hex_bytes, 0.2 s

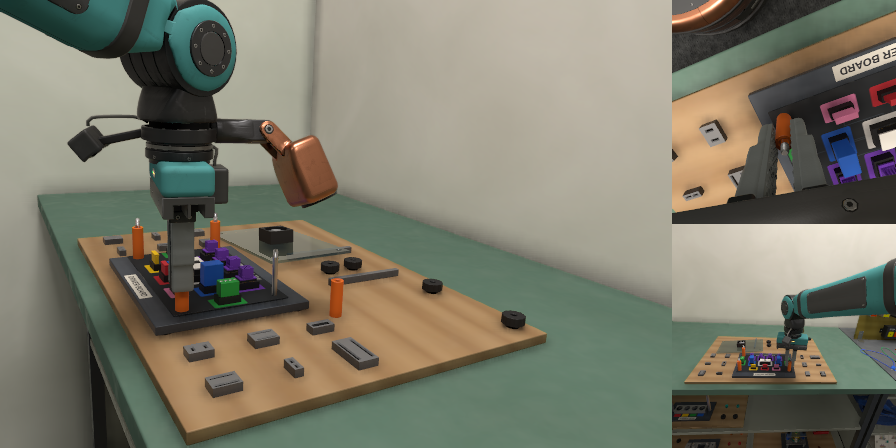R -149 192 540, 0 100 1, -40 -1 92, 13. Camera 256, 1 23 97, 100 -5 0

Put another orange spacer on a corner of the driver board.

800800800800800800CB0
